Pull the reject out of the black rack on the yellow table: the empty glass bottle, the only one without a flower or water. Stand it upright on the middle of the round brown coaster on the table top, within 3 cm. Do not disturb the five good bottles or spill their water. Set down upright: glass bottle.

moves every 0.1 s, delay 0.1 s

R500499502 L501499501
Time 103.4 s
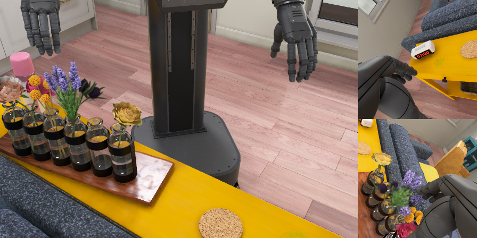C539 R437579415500600500520500402081t513490603i518589604m503590605r489590602l476588586e384561490 L553590408500600500480500598081t513510603i518411604m503410605r489410602l476412586e607535479

R500498499500501499500t500506501i500494501m500494500r500494500l500496502
R501495496499503496500t500511501i500489501m500488500r500488500l500491504
R504492490499505493500t500511501i500487501m500488500r500488500e504510488 Le500500500
R507488484498507490500t500512500i500489500m500488500r500489500e505509483
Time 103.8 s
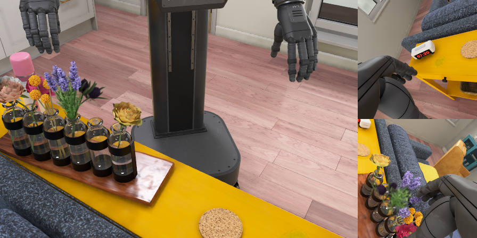C539 R437578414504600500517499402067t513499605i518578606m503579605r490580602l476580589e384563488 L553590407500600500480500598081t513510603i518411604m503410605r489410602l476412586e607535479

R516485477497509488500t500511500i500489500m500488500r500488500l501493502e510508474 Le500499500
R527484472496510488500t500506500i500498500m500498500r500494500l501493502e514506465
R540488471495509493500t501523497i500489499m500494499r500494500l500491502e519498460 Le500501500
R551495475495506499500t500504500i500497500m500497500e524488457 Le500501500
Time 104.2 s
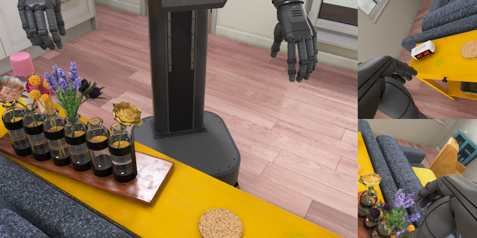C539 R445573404517598495506494400047t513511604i518570606m503572605r490570602l477572591e388565478 L553590407500600500480500598081t513510603i518411604m503410605r489410602l476412586e607534479

R556505482495504507500t501514498i500491499m500493499l500497500e526475459 Le500500500
R555514489496503514500t500493501i500502500m500498500e529463462
R546522496498503518500e530455468
R535528501500504520500e532450474
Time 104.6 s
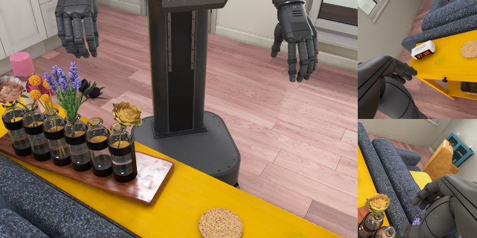C539 R463577398504599491503491400038t513516604i518566605m503566605r490568602l477569592e398554464 L553590407500600500480500598081t513510603i518411604m503410605r489410602l476412586e607534479

R521531504501506520500e532451480
R509533506502509519500e533451485
R498532506503511517500e531458489
R490530506503512514500e528466492
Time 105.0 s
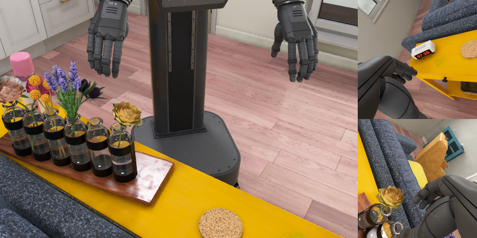C539 R468589399481598494495493400042t513512605i518567605m503567605r490568602l477569592e408538458 L553590407500600500480500598081t513510603i518411604m503410605r489410602l476412586e607534479

R488524505503511511500e522478493
R489517504502508507500e516485495
R492510503501505504500e510491497
hold
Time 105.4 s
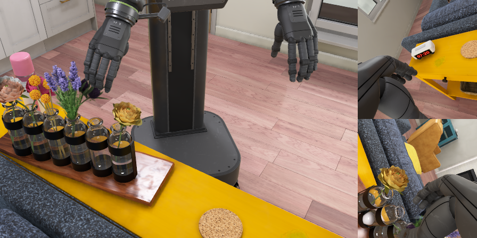C539 R464595401471596499485495401042t513512605i518567605m503567605r490568602l477569592e414531457 L553590407500600500480500598081t513510603i518411604m503410605r489410602l476412586e607534479

hold
hold
L500500501
hold
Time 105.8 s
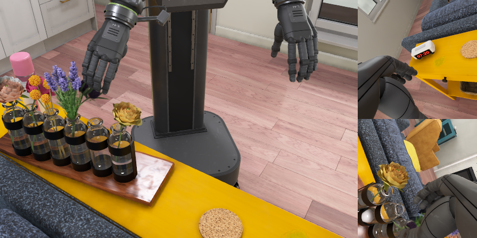C539 R463596401470596499485495401042t513512605i518567605m503567605r490568602l477569592e415531457 L553590408500600500480500598081t513510603i518411604m503410605r489410602l476412586e607534479

hold
R501499502
hold
hold
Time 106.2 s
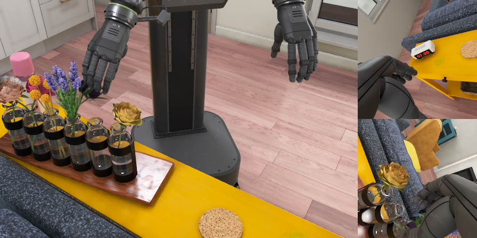C539 R464596401470596499485495401042t513512605i518567605m503567605r490568602l477569592e415531457 L553590408500600500480500598081t513510603i518411604m503410605r489410602l476412586e607534479

R500499502
hold
hold
R497503497
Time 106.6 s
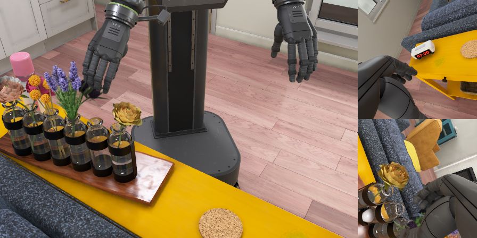C539 R463596401470596499485495401042t513512605i518567605m503567605r490568602l477569592e415531457 L553590408500600500480500598081t513510603i518411604m503410605r489410602l476412586e607534479

R495506492e504499498
R493510488
R492511486500500500500
R492512486
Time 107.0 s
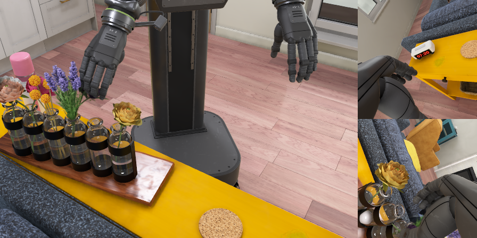C539 R461599398470595500485495401042t513512605i518567605m503567605r490568602l477569592e415531456 L553590407500600500480500598081t513510603i518411604m503410605r489410602l476412586e607534479

R492513486
R492514488
R493516489
R494518491
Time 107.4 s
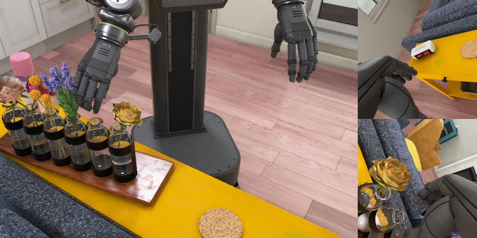C539 R458604393470595500484495401042t513512605i518567605m503567605r490568602l477569592e415534455 L553590407500600500480500598081t513510603i518411604m503410605r489410602l476412586e607534479

R495519493
R496519496
R498519499
R499517501
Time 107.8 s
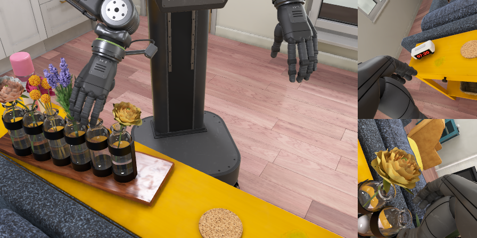C539 R457611391470596500485495401042t513512605i518567605m503567605r490568602l477569592e416538453 L553590407500600500480500598081t513510603i518411604m503410605r489410602l476412586e607534479

R500515501
R499510501t499499500
hold
R498504501
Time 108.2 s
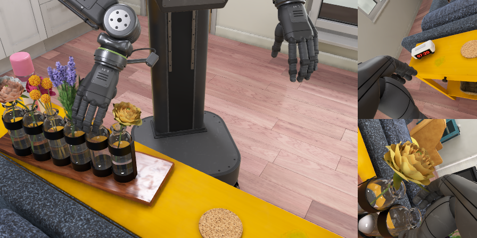C539 R457614391470595500485495401046t513509605i518567605m503567605r490568602l477569592e417539451 L553590408500600500480500598081t513510603i518411604m503410605r489410602l476412586e607534479

Rt499503499
hold
R498502501t499500500i500504500m500505500r500504500l500504500
R499498501t499498500i500506500m500506500r500506500l500505500
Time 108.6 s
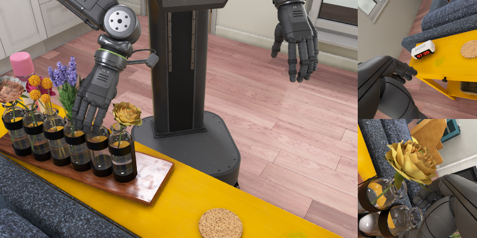C539 R457614391470595500485496401047t513509604i518568605m503568605r490568602l477570592e417539451 L553591408500600500480500598081t513510603i518411604m503410605r489410602l476412586e607534479

R501493501t498497500i500505500r500505500
R504487502t499499500
R507481503
R509476503
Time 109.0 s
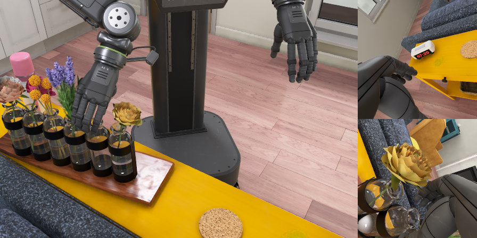C539 R458611391470595500484495401054t512506604i518573605m503572605r489573602l476574592e416538452 L553591407500600500480500598081t513510603i518411604m503410605r489410602l476412586e607534479

R510474502
R510474502e507486502
R510474501
R509477501
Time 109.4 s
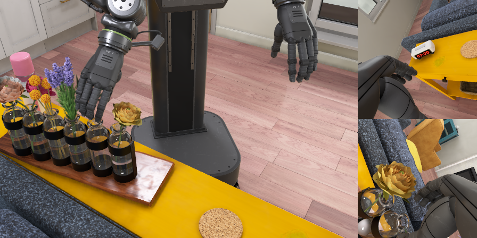C539 R462603391470596500485495401054t512506604i518573605m503572605r489573602l477574592e418533453 L553590408500600500480500598081t513510603i518411604m503410605r489410602l476412586e607534479

R507481501
R504489501
R502494501
hold
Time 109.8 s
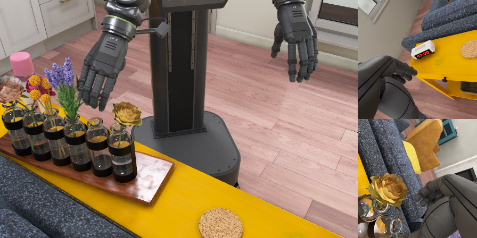C539 R463598391470596500485495401054t512506604i518573605m503573605r489573602l477574592e419531453 L553590408500600500480500598081t513510603i518411604m503410605r489410602l476412586e607534479

hold
hold
R498500496t501505500i500495500m500495500r500495500l500495500
R497502490
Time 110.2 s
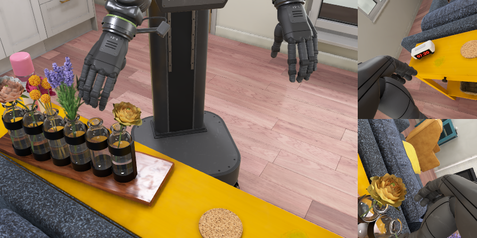C539 R463598391470596500485495401053t512507604i518572605m503572605r490572602l477573592e419531453 L553590408500600500480500598081t513510603i518411604m503410605r489410602l476412586e607534479

R495506487t500502500i500499500m500498500
R494510488t501512499i500495500m500498500
R494513493t500502500i500498500
R494515498t501512499i500493500m500496500
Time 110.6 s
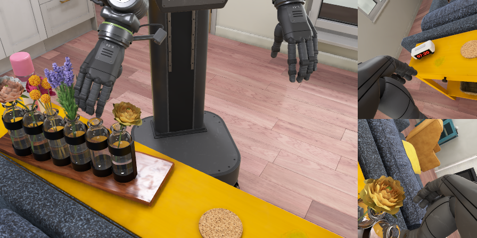C539 R461601387470595500485495401039t513516604i518566605m503568605r490568602l477569592e420533452 L553591407500600500480500598081t513510603i518411604m503410605r489410602l476412586e607534479

R494516504t499496500i500501500m500499500
R495517508
R495516510t499493501i500503500
R495516510
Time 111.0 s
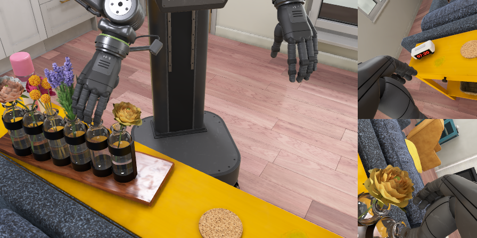C539 R460607388470596500485495401042t512513604i518567605m503567605r490568602l477569592e418536452 L553590408500600500480500598081t513510603i518411604m503410605r489410602l476412586e607534479

R494516509
R494517507
R494516505
R496513503
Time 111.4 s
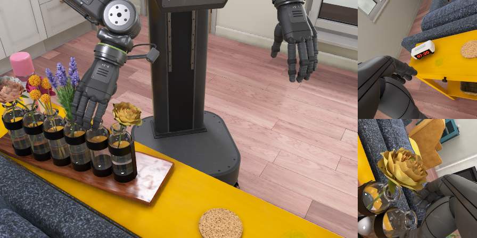C539 R457613390470596500485495401043t512511605i518567605m503567605r490568602l477569592e416539452 L553590407500600500480500598081t513510603i518411604m503410605r489410602l476412586e607534479

R497509502
hold
hold
hold
